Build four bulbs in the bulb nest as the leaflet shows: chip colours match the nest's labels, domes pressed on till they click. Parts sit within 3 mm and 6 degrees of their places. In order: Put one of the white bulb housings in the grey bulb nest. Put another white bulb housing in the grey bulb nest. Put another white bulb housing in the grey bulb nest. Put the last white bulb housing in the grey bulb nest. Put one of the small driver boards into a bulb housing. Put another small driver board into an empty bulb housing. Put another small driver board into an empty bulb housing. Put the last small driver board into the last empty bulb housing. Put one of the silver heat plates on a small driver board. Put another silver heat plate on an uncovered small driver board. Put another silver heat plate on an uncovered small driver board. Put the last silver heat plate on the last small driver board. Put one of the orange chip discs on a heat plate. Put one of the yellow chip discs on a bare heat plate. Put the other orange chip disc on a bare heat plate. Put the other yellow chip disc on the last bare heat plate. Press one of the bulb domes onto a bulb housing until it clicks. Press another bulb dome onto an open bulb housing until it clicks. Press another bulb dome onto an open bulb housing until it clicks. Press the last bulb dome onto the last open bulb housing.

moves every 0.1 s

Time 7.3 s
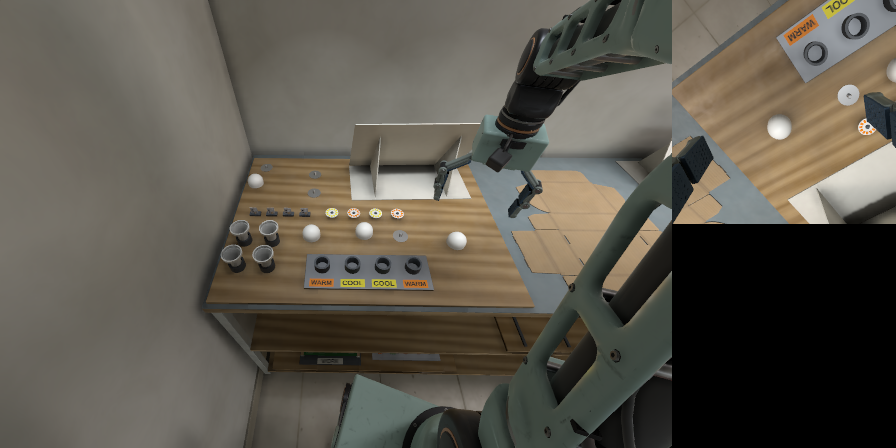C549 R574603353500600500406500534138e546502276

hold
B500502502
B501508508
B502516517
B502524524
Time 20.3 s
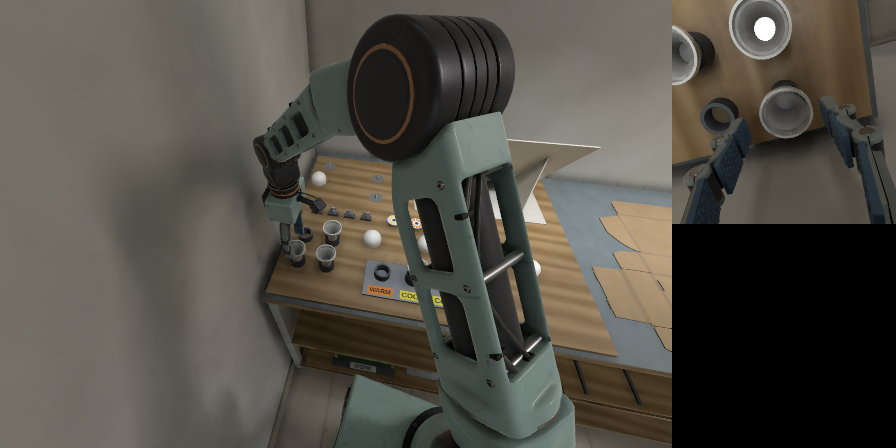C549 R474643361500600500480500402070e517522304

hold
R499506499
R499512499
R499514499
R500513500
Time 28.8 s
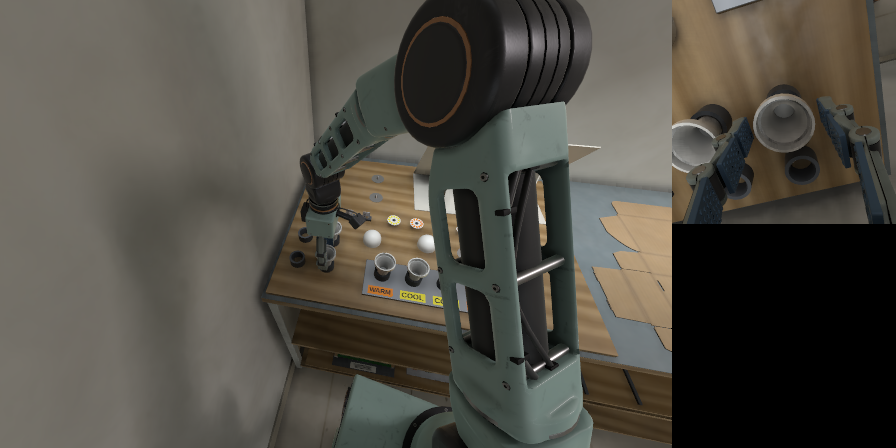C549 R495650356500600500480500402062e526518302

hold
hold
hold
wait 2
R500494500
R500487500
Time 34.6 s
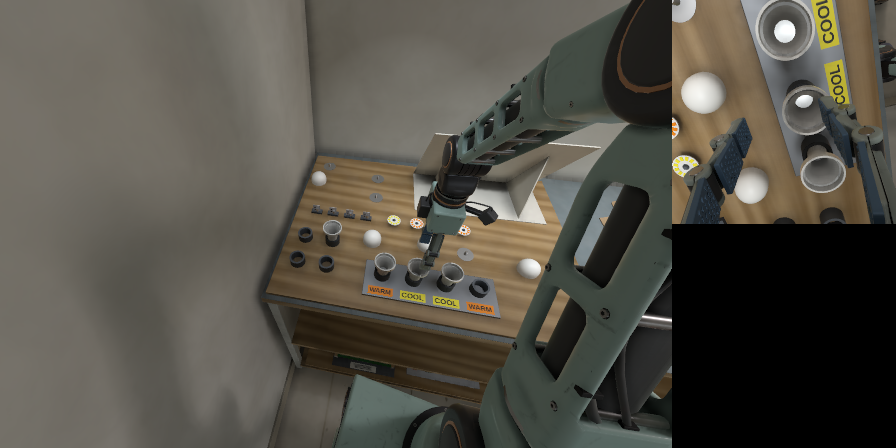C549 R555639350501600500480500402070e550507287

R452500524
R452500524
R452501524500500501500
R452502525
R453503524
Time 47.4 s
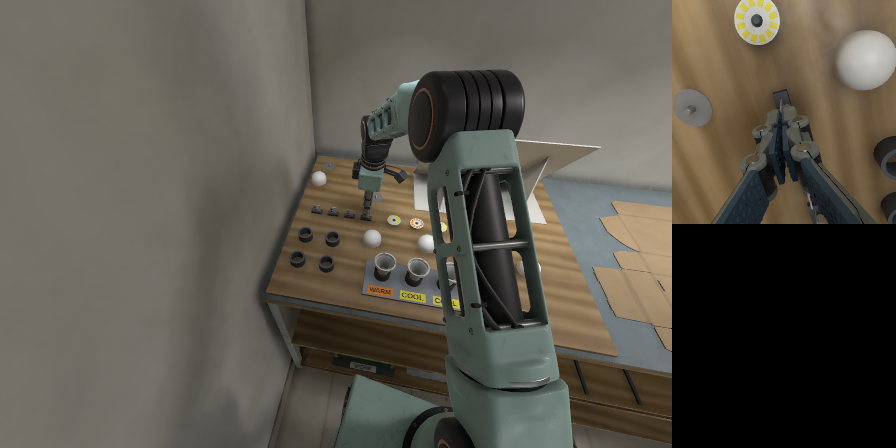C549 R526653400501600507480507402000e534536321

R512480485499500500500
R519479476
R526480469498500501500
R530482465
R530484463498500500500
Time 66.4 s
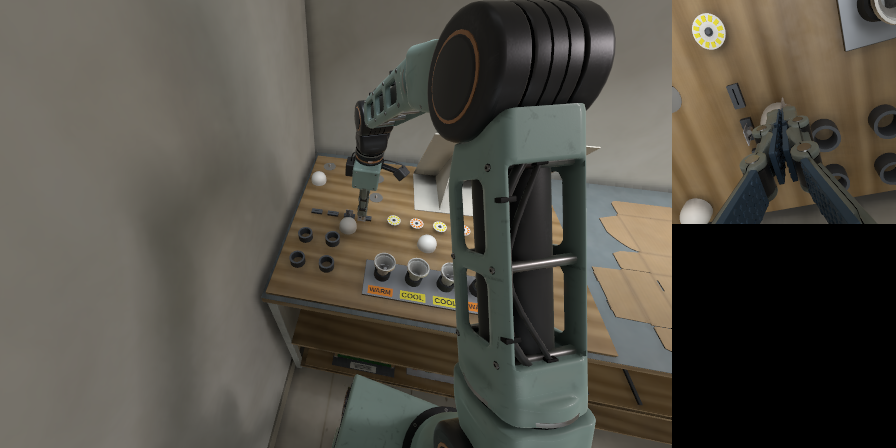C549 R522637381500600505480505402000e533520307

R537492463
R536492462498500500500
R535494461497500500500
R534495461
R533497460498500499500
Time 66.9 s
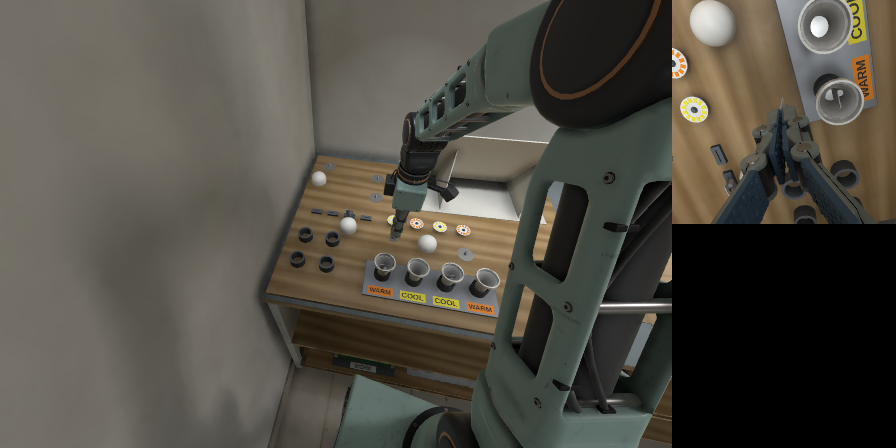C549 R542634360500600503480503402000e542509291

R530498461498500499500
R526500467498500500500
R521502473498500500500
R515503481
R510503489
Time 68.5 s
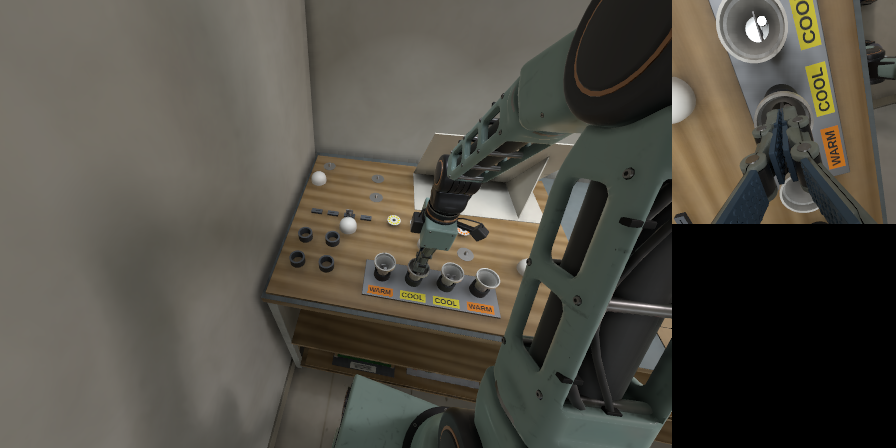C549 R554647344499600496480496402000e547509291

R500505499
hold
hold
hold
hold
hold
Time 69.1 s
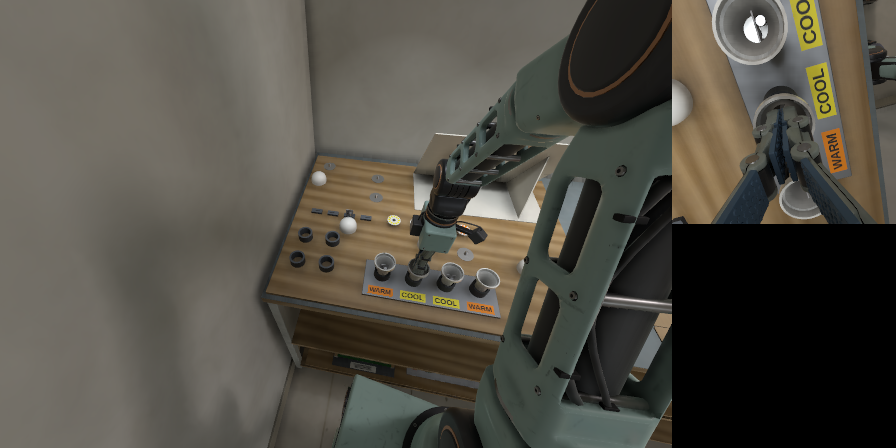C549 R554649344499600497480497402000e547510292

R500501500
hold
hold
R500501500500500500510
hold
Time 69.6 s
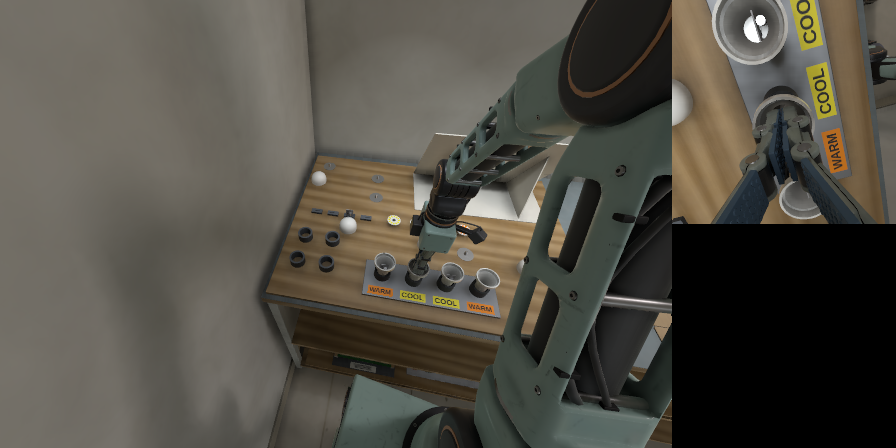C549 R554649344499600497480497402000e547510292

R500500500500500500504
hold
hold
hold
hold
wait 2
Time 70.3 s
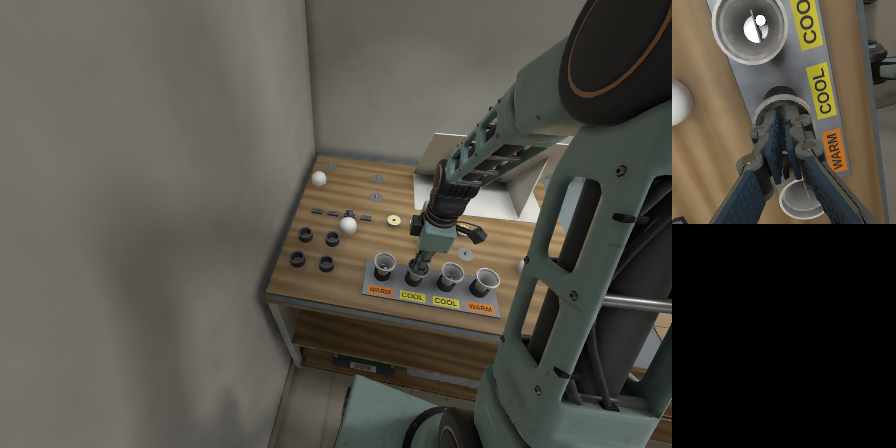C549 R554649344499600497480497402005e547510292

R500494500
R499488502
R495484508
R489484516500500500520
R481490529
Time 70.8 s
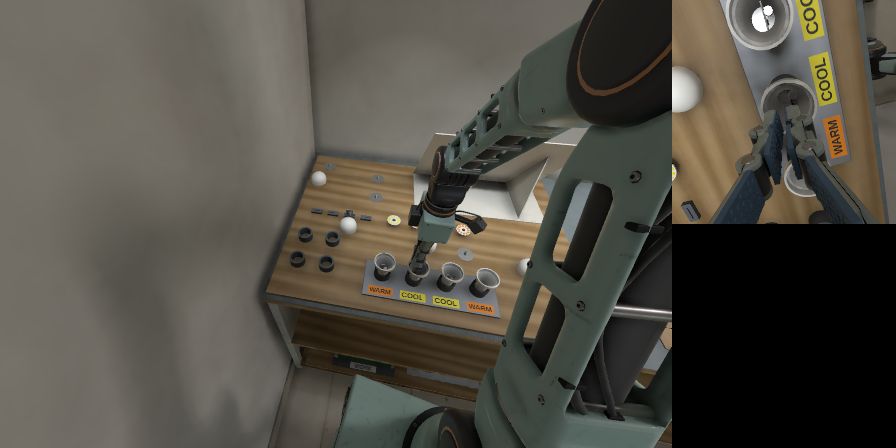C549 R553643346499600497480497402006e546508290

R473497539
R469503543501500500500
R469505543
R470505543
R470507543501500500500
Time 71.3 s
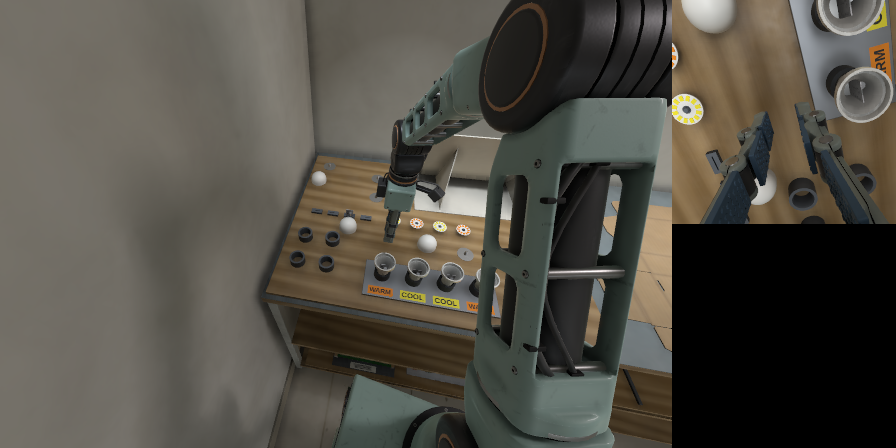C549 R536643370499600497480497402026e540518304

R470508543
R470508543502500500500
R471509542
R472509541502500500500e482531524
R476509536
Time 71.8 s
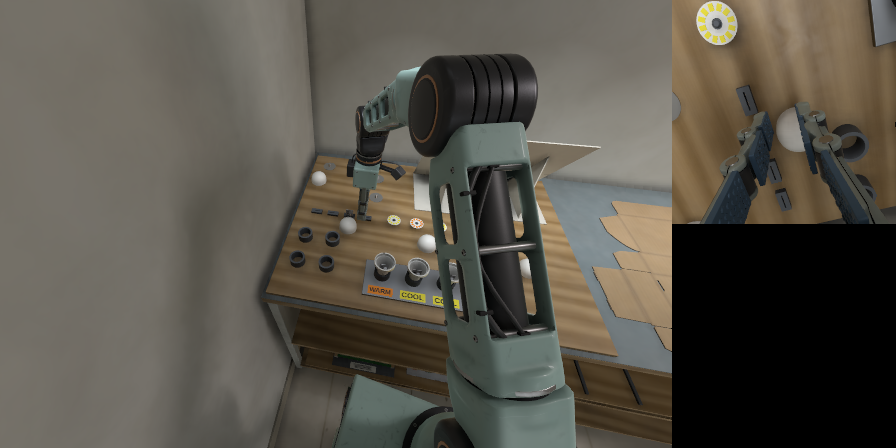C549 R520648393500600498480498402026e531534319

R480508528
R487507519
R491505512
R496502506
hold
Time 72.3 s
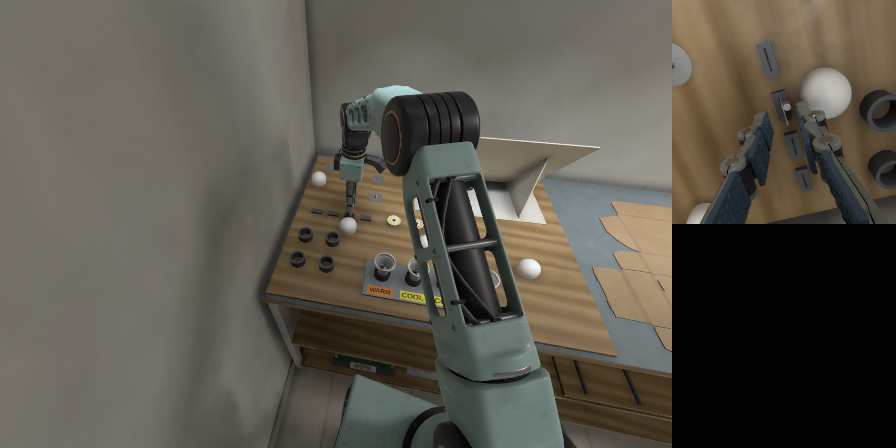C549 R513651403500600499480499402026e528544325

R500500500501500500500
hold
hold
R500504499505500499488
R499508498509500499500
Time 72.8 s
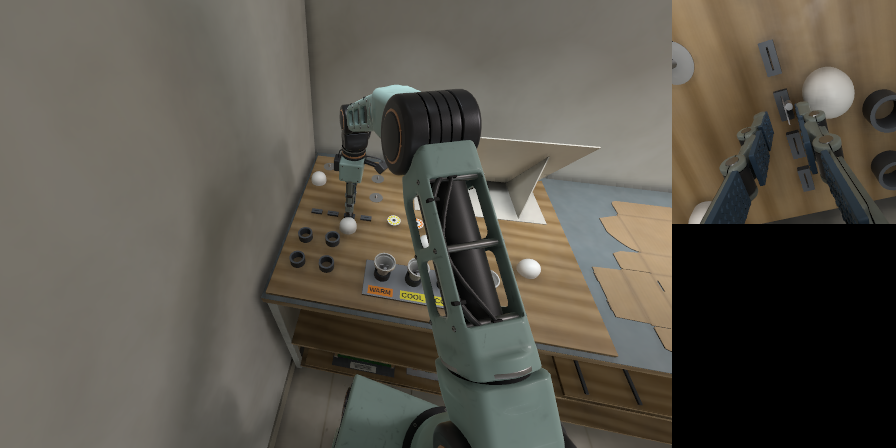C549 R513652403501600503480503402026e527542324

R498509497506500499500
R500508499
R501507501
hold
R500501500
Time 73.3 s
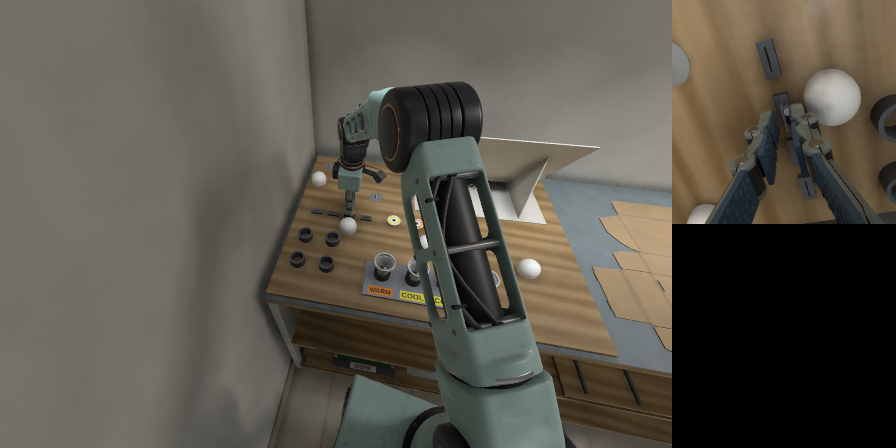C549 R513655403502600508480508402014e526541323

R500501500500500500486
hold
R500500500
hold
hold
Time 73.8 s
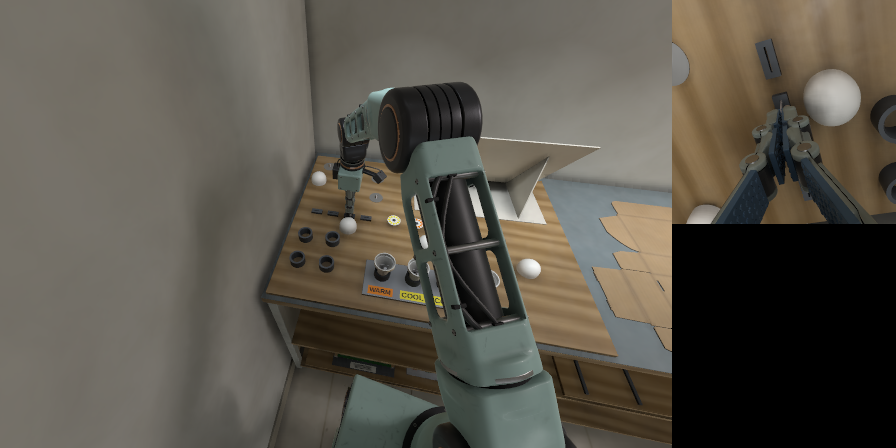C549 R513656403502600508480508402000e526541323

hold
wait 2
R500494500
R502487499
R510483495
R520481490
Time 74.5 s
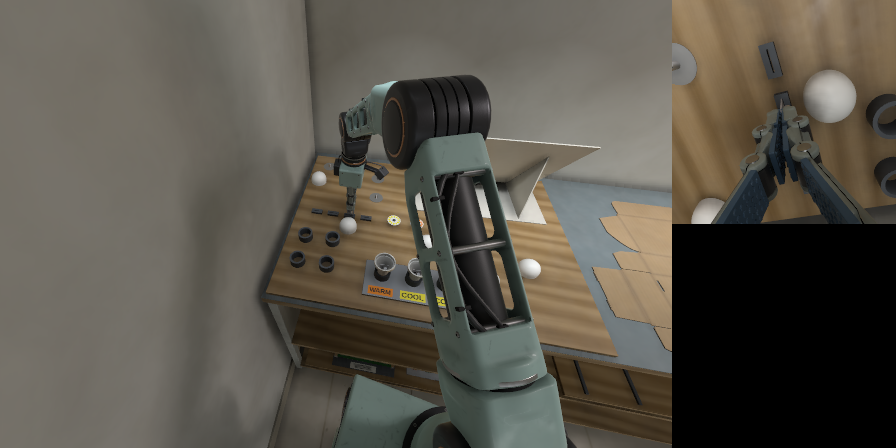C549 R514652402502600508480508402000e527538321

R531480484499500500500
R539480479498500500500
R543482476
R544483474498500500500
R544485471498500500500
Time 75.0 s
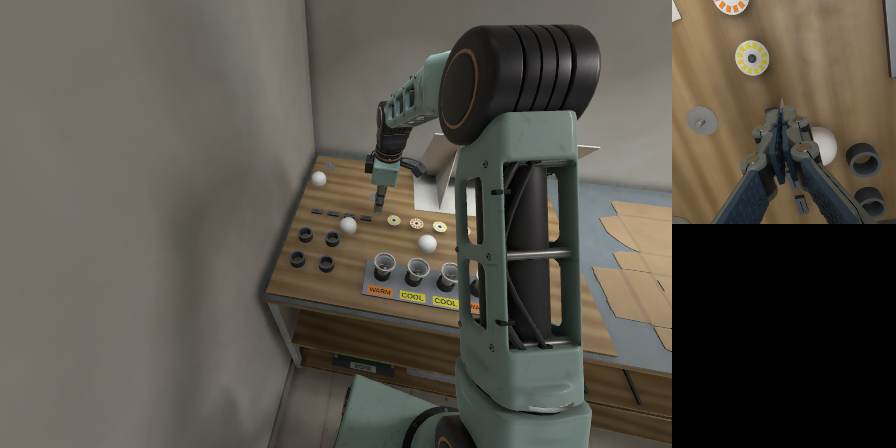C549 R533641392501600507480507402000e539524311

R543486470498500500500
R542488469498500500500e515482478
R541489469498500500500
R541490467498500500500
R541491465498500500500
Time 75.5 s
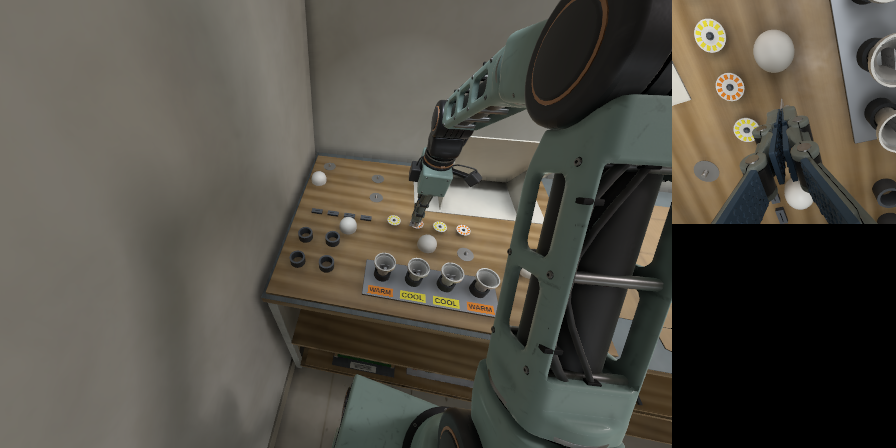C549 R559634373500600505480505402000e548513298

R540492464498500500500
R539494465498500500500
R539496463498500500500
R538497462498500500500
R536499462498500500500
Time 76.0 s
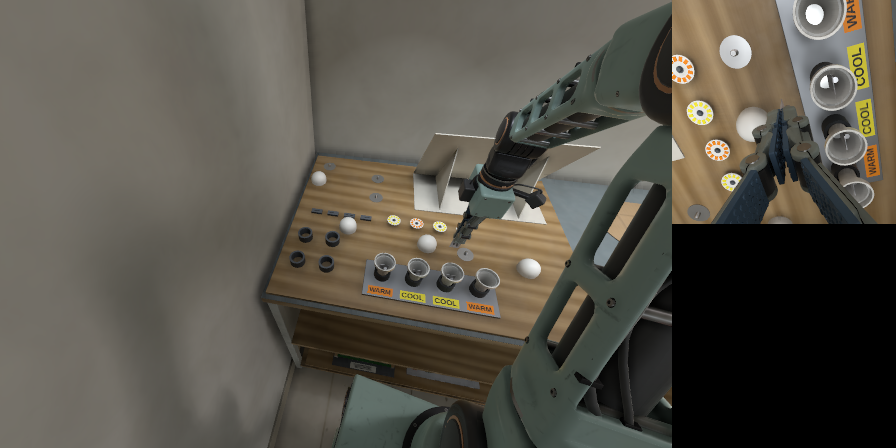C549 R580631352500600503480502402000e555507285

R535503463
R529506469
R523507476
R516507484498500499500
R510506490
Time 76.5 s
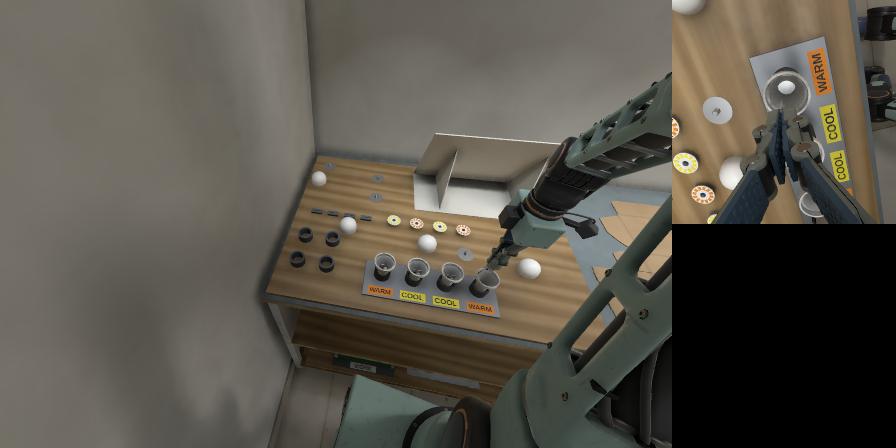C549 R595634337500600501480500402000e560506280

R505503496
R502501499
R500500500
hold
R500501500
R500508501498500501500
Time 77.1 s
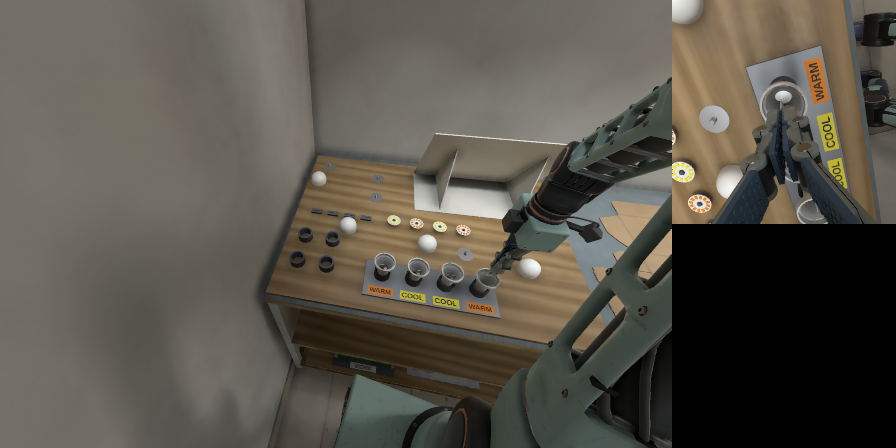C549 R596635335500600500480500402000e561506281

R500517501495500501500
R500523501496500501500e505511521
R501525500
R501521499
R500515500
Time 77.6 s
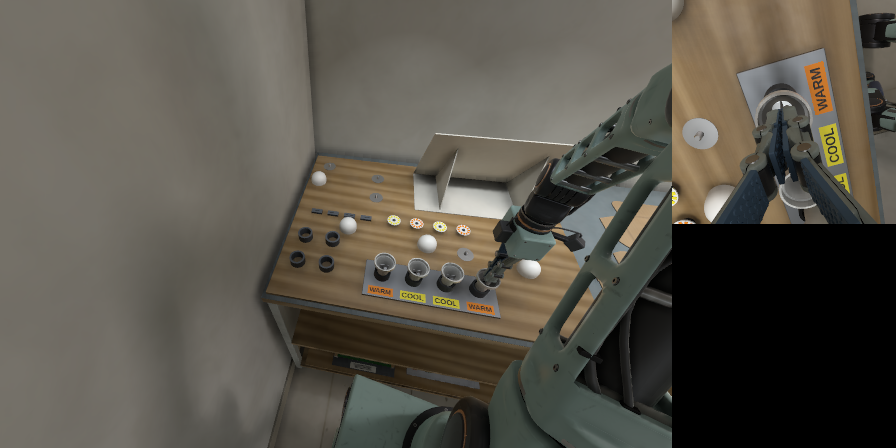C549 R597645335499600495480494402000e564511290

R499509500
R500505500
hold
R500501500
hold
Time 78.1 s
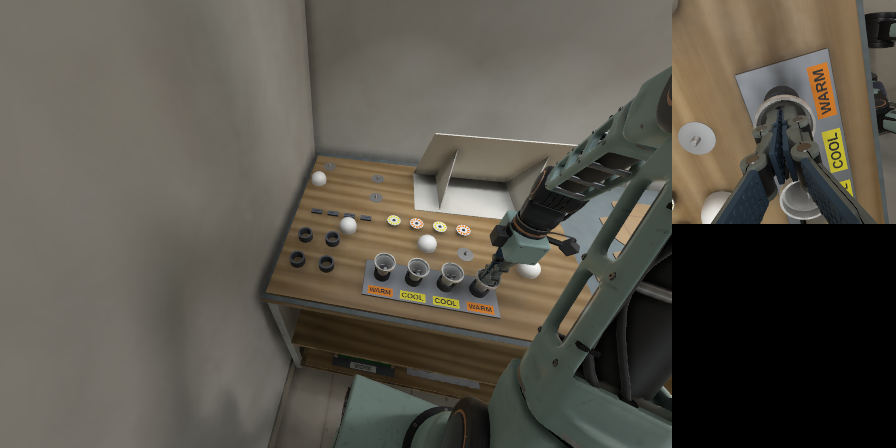C549 R596649336499600495480495402000e565513291

hold
R500500500
R500500500499500500510
hold
R500500500500500500506
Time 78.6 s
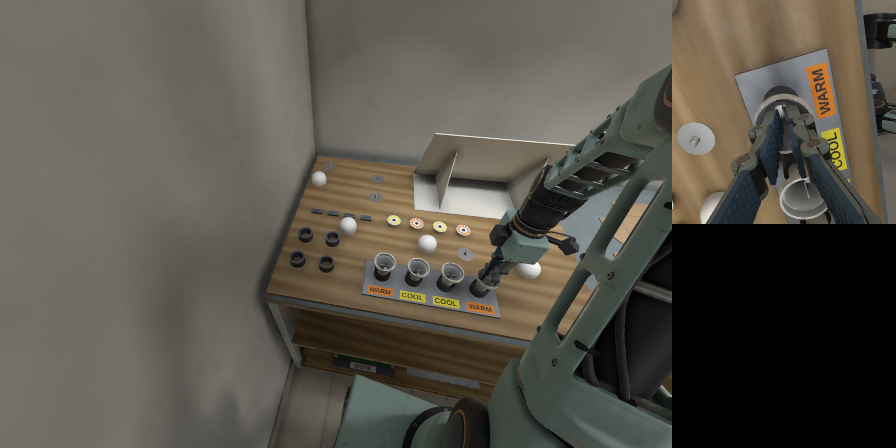C549 R596648336499600494480494402014e565513292

hold
hold
hold
hold
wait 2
R500495500
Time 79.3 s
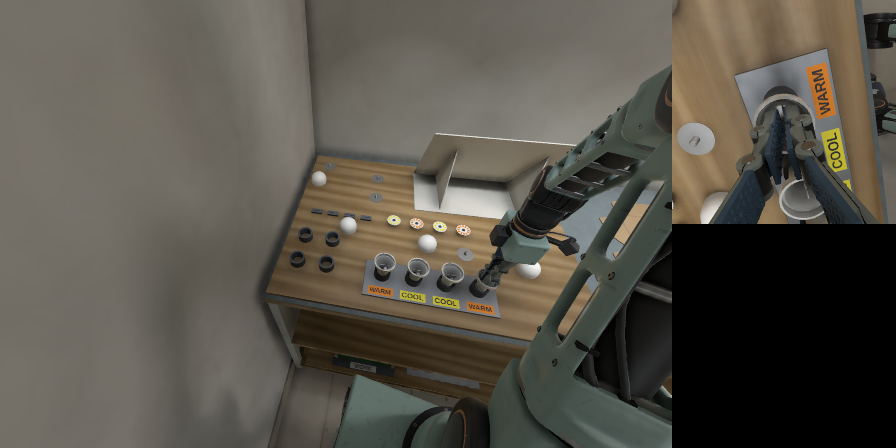C549 R596649335499600495480494402005e565513291

R500489502
R500484509
R501484518501500500522
R502492532502500500500
R502503544502500500500
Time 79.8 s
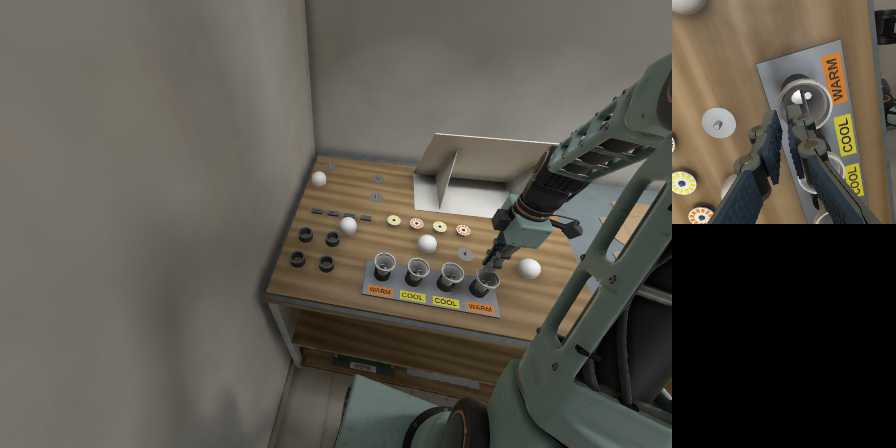C549 R597642341499600496480496402008e564512292

R502513547502500500500
R502519543502500499500
R501523533502500499500
R500524522502500499500
R500520511
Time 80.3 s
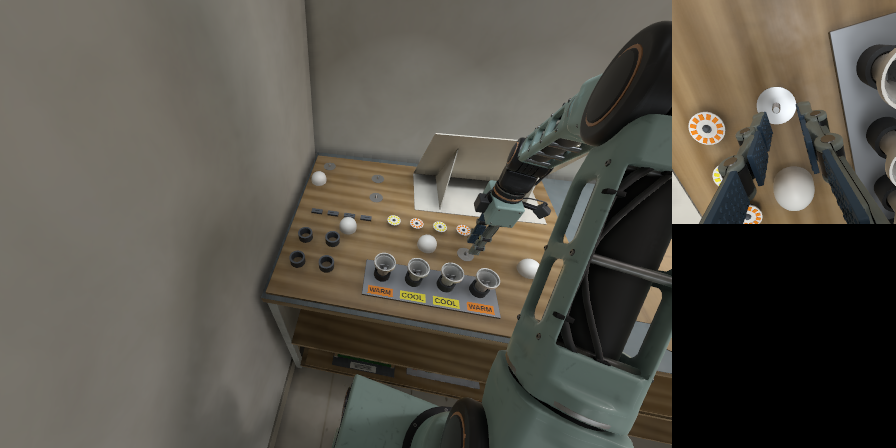C549 R598652364500600498480498402028e568524306

R501514504502500500500
R501507501
hold
hold
hold
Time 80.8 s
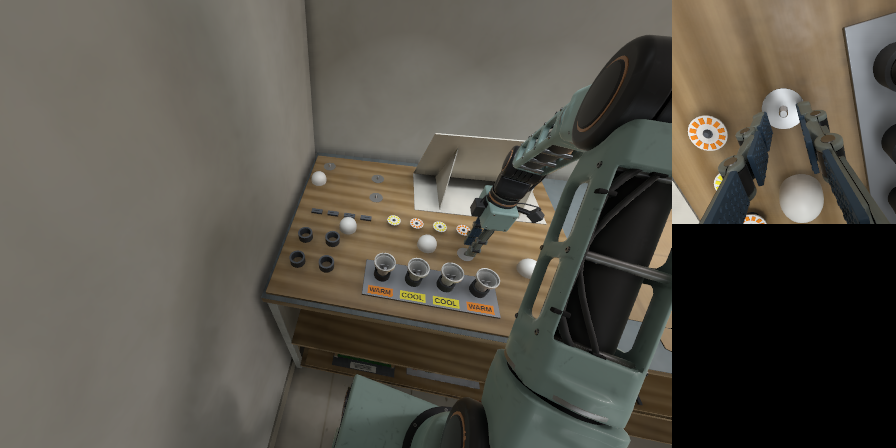C549 R598656365500600500480500402028e569526308

R500505501500500500492
R500510501
R500512501
R500510500
R500507500
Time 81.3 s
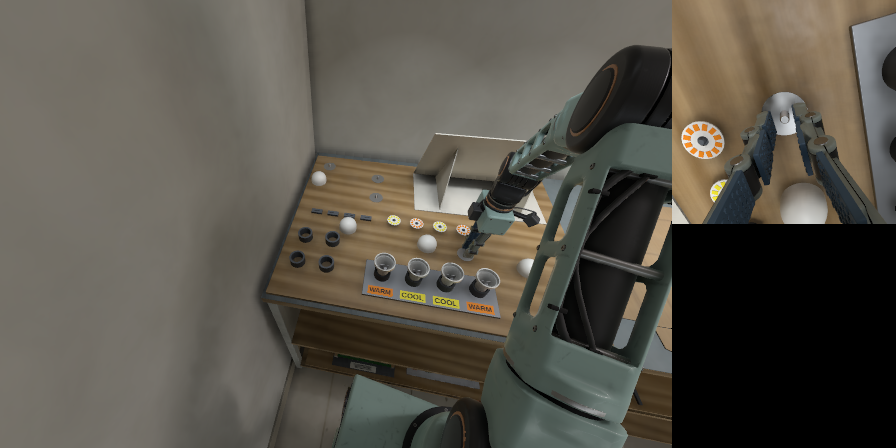C549 R598661365500600500480500402020e570529310

R500505500
hold
hold
R500500500500500500486
hold
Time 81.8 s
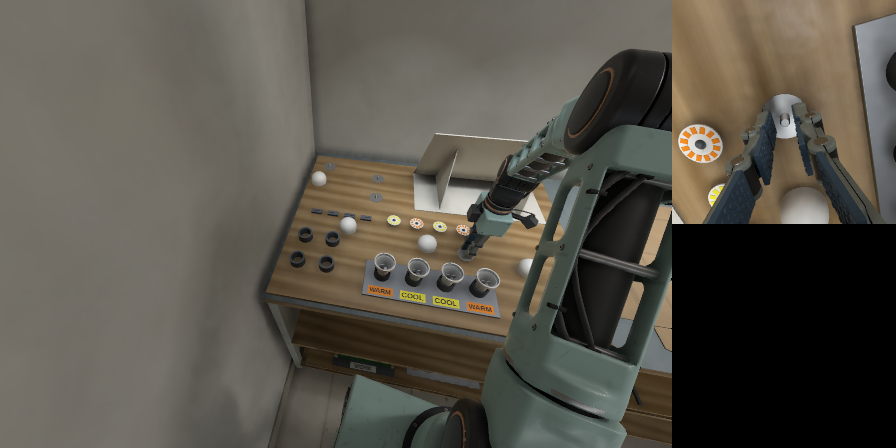C549 R598662365500600500480500402017e570530310

hold
hold
hold
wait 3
R499494500
R498488500
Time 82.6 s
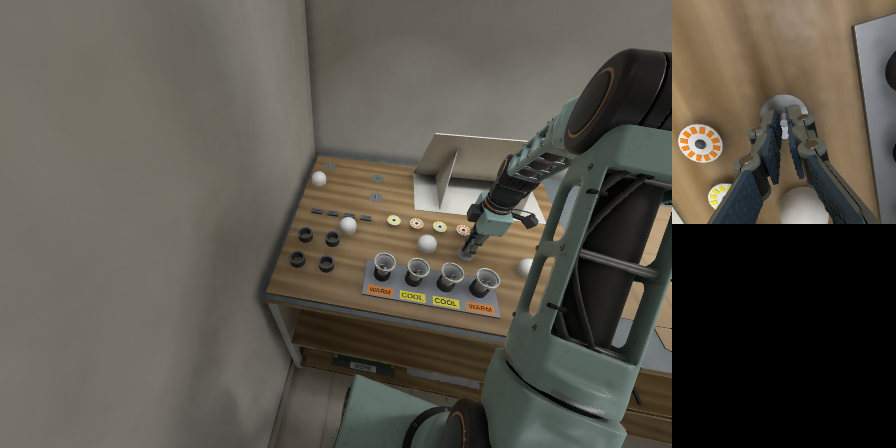C549 R598661365500600500480500402008e570529310

R493482499
R486477497
R478471492e479478485
R472469487e476475480
R470469481
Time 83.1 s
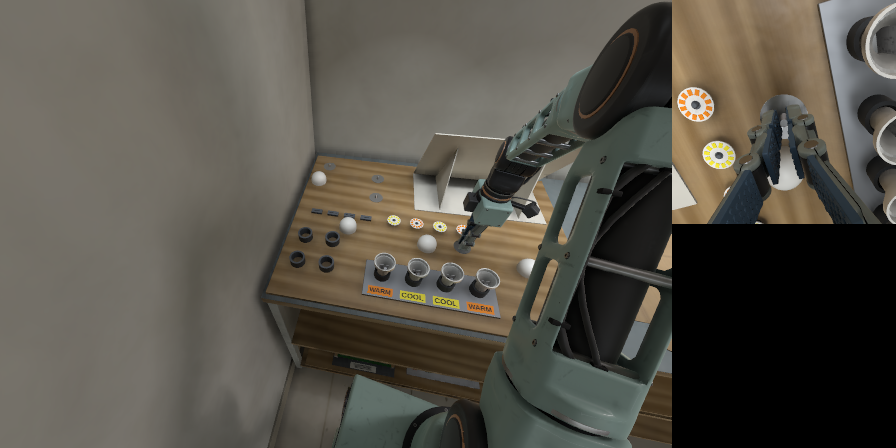C549 R589647362500600500480500402008e562519302

R472472475
R475477469
R478484465
R484494467
R489502473499500500500
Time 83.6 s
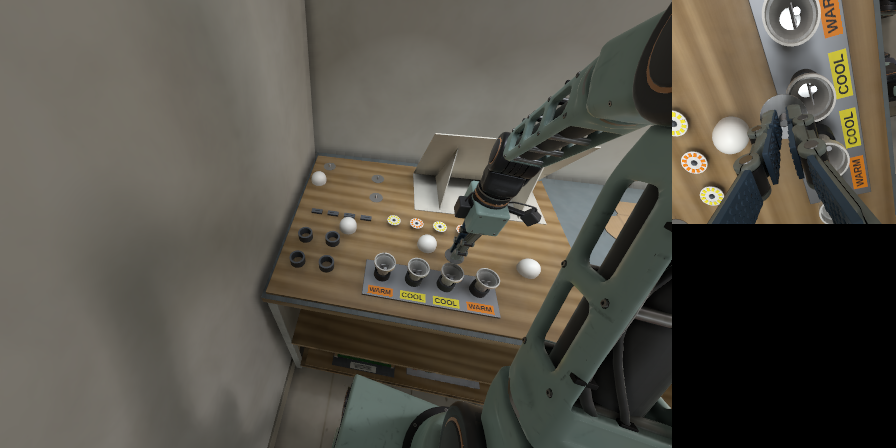C549 R576637347500600501480501402008e553507285

R493507482
R495508490
R498505496
hold
hold
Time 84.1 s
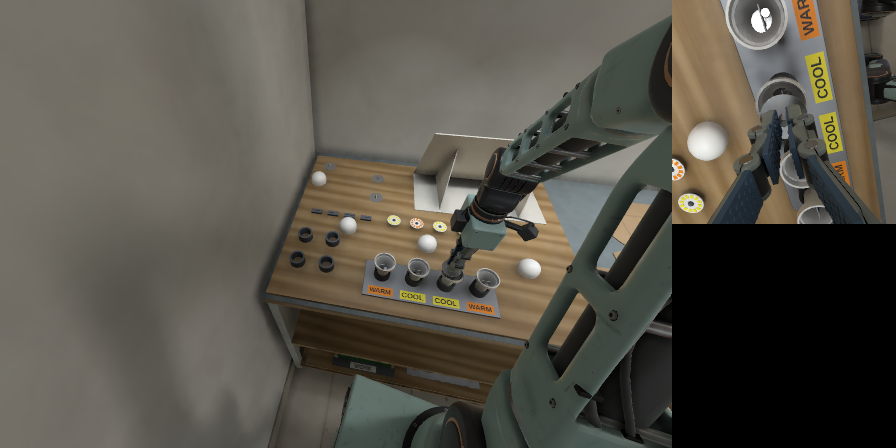C549 R573640340500600500480500402008e552506283

R500500500
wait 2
R503503499
R506505499
R505506499
R503506500
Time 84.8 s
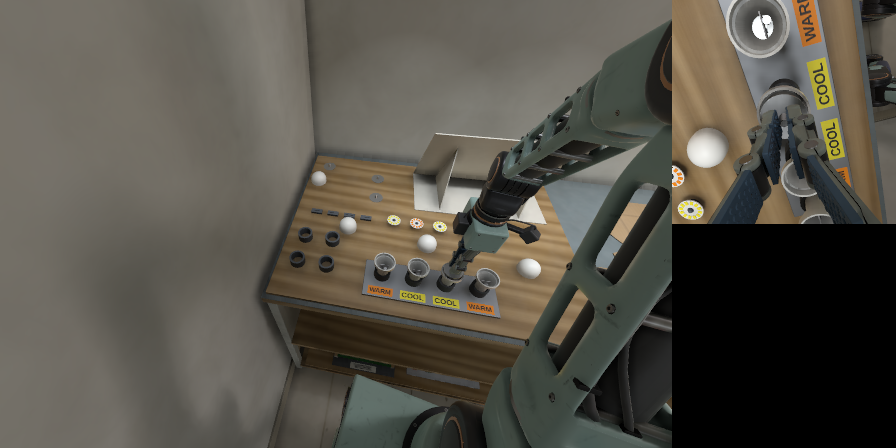C549 R575642340500600500480500402008e553507285

R501507500
R500507500
R500506500
R500504500
hold
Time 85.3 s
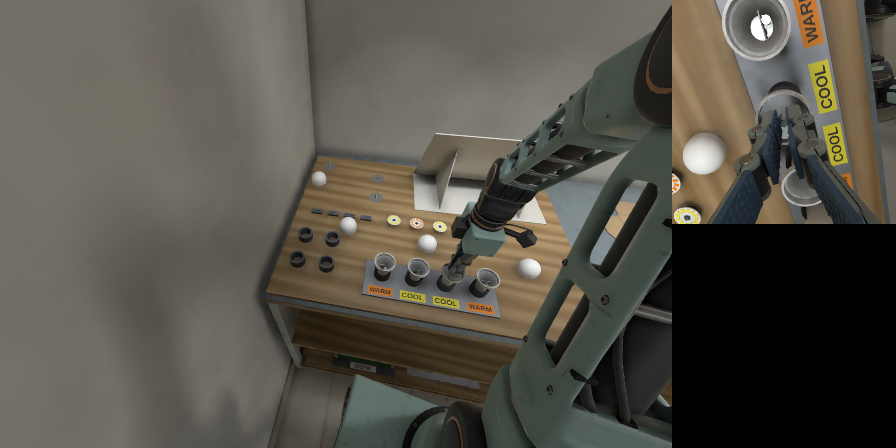C549 R575645340500600500480500402008e554508287

hold
hold
R500500500500500500506
hold
hold
hold
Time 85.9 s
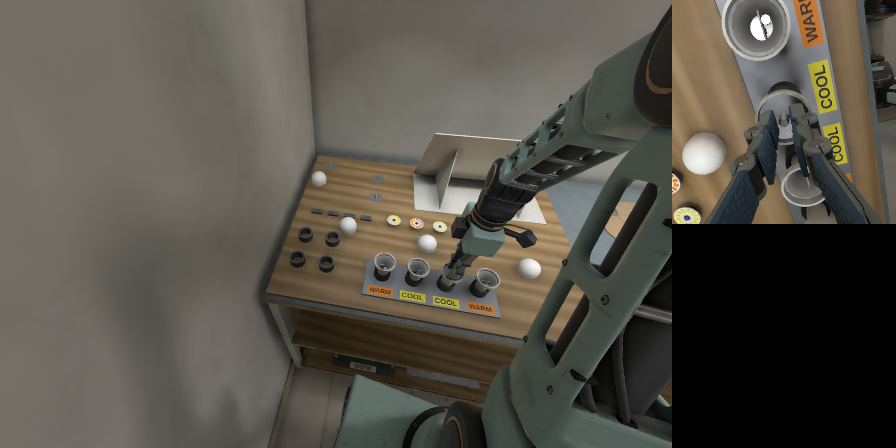C549 R575645340500600500480500402014e554508287

R500497500
R500491500
R497488506501502500513
R493489517501505501500
R487493530500508501500
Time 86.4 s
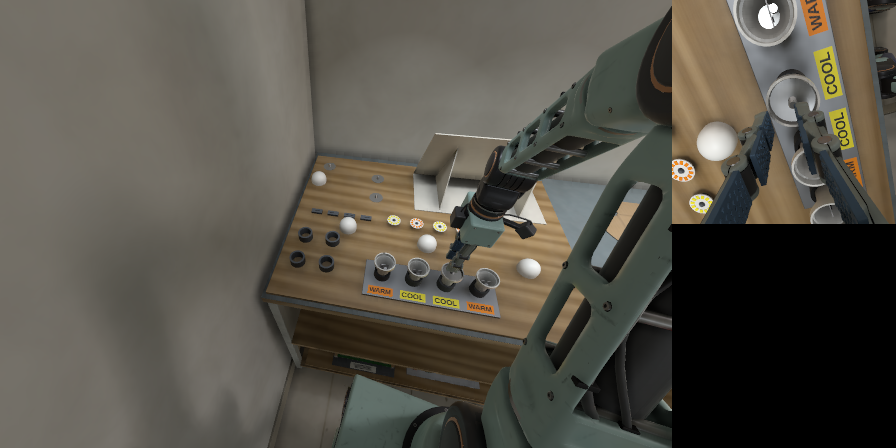C549 R574640343499600501476501403024e553507286

R483497540500510501500
R480501545501511501500
R479503547501512502500
R479505547501512502500
R480506547502512501500
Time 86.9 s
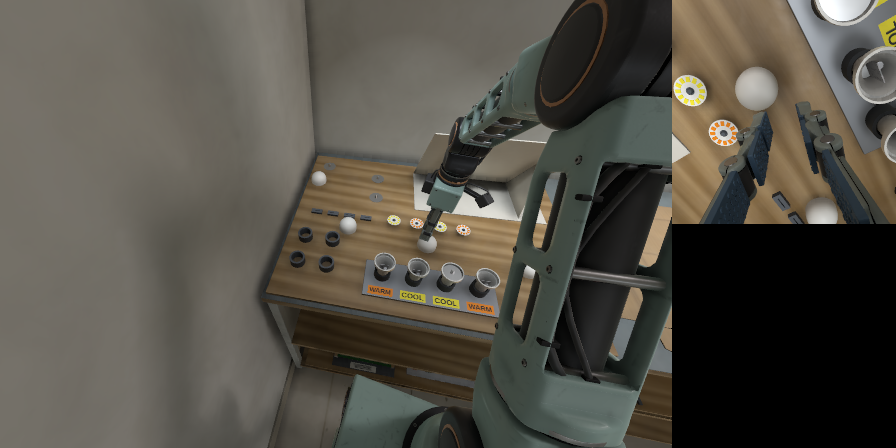C549 R562641370497600502454500411027e550515300

R479506547502512501500e487521528
R479507547502512502500
R480508547502512502500
R481509547502512501500
R480510547502512501500
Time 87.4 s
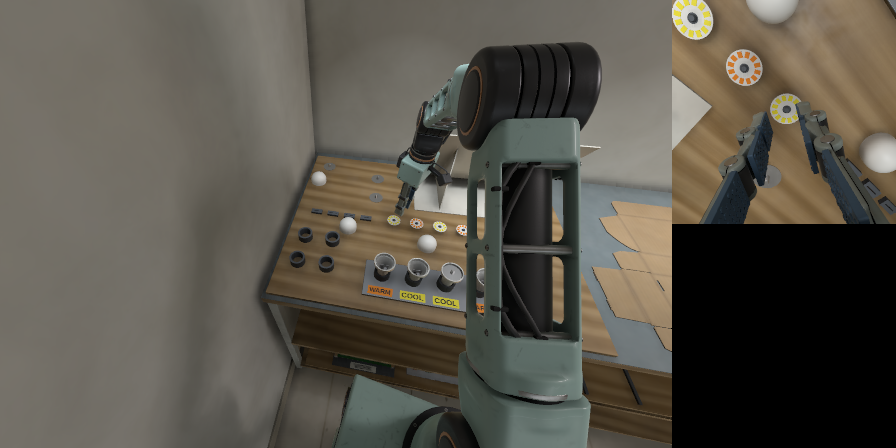C549 R552645394496600504437501423027e544530316

R479511547502512501500
R481511546502512501500
R481513545502512502500
R483514541502511502500
R487514533502509501500
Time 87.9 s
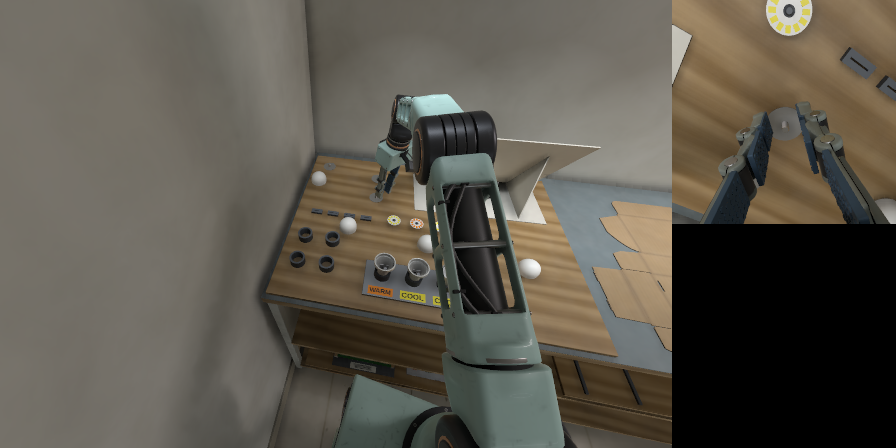C549 R540652420494600507420500440027e539553330

R491511525502506501500
R494509517502504501500
R497506510501503500500
hold
hold
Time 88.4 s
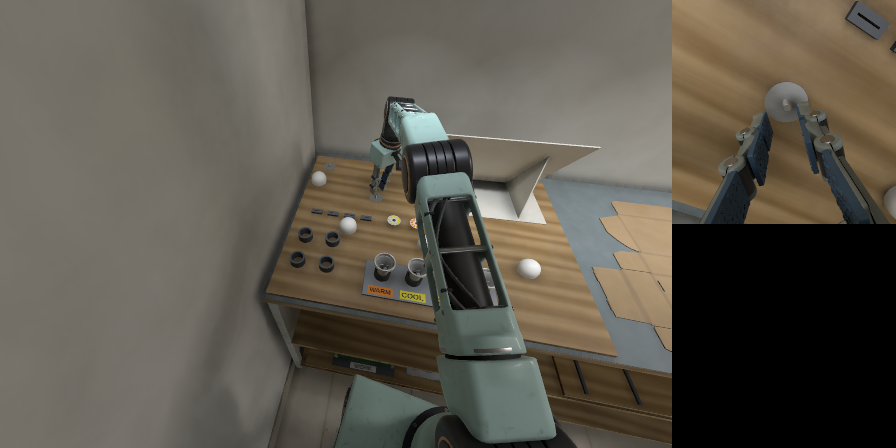C549 R538656426495600508417500445027e538566335

hold
hold
R498505499501500500492
R497510498
R498512498
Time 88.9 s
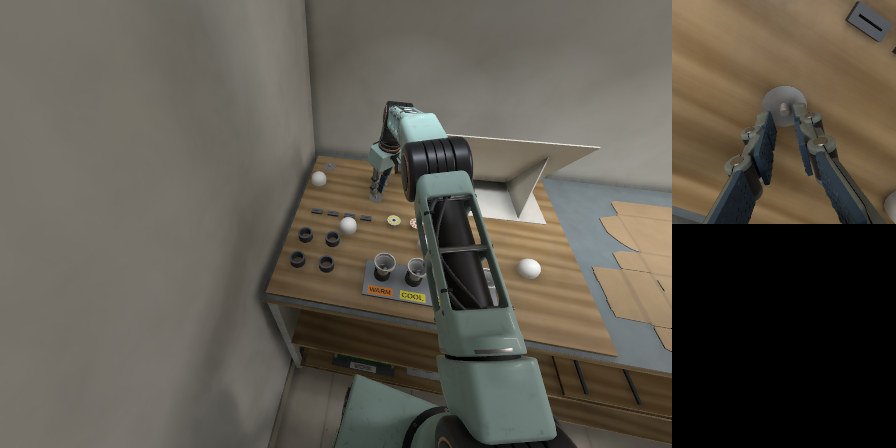C549 R537658426495599509417501445019e538565335

R500511499
R500508500
R500505500
hold
hold
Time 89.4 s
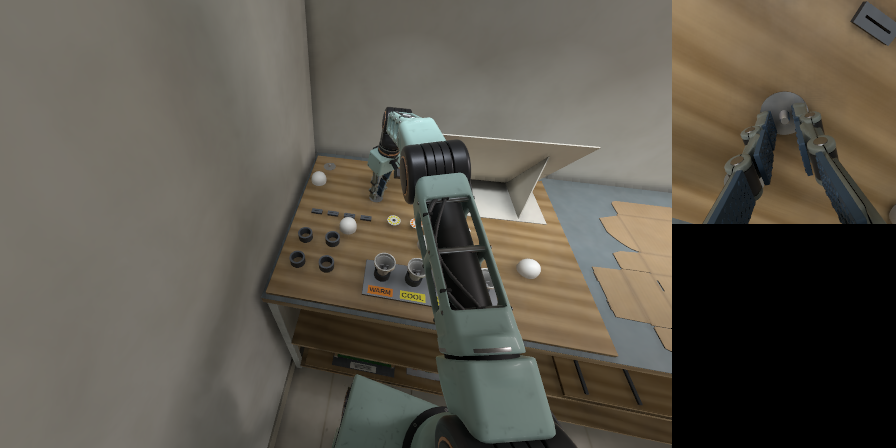C549 R537662426495599509417501445019e538567335

R500500500500500500487
hold
hold
hold
hold
hold
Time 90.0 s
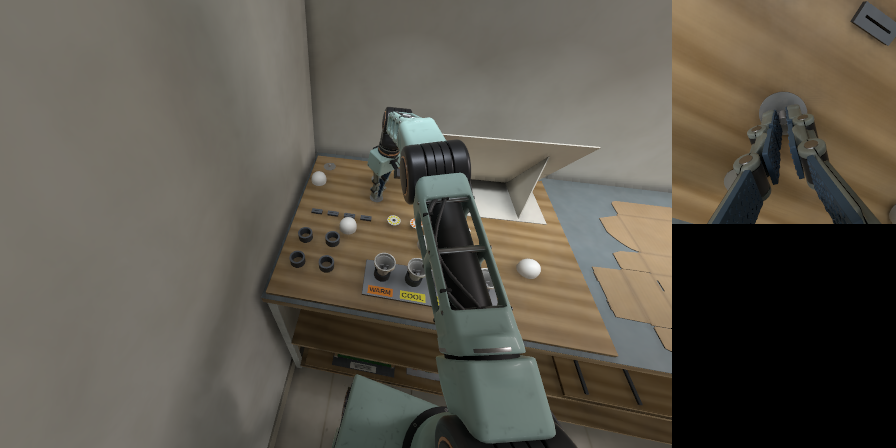C549 R537662426495599509417501445008e538567335

R500500500500500500497
hold
hold
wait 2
R500494500
R500488498
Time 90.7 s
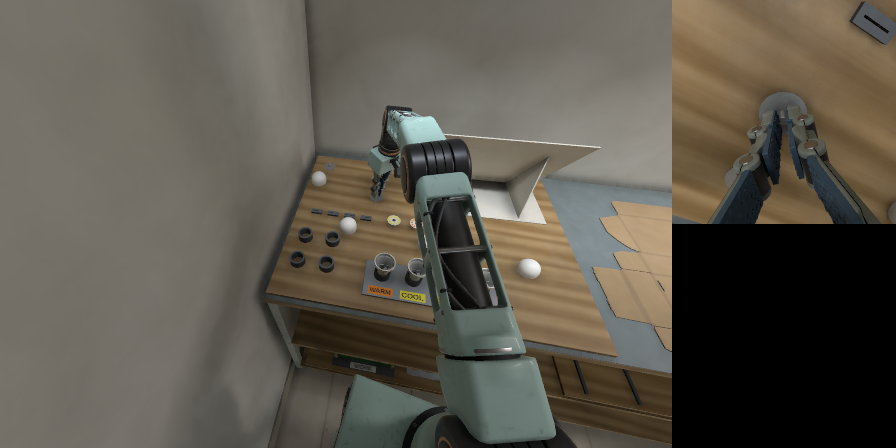C549 R537660425495599509417501445008e538566335

R499481492
R498476485
R498474473
R498475462499500500500
R498478455e493448471
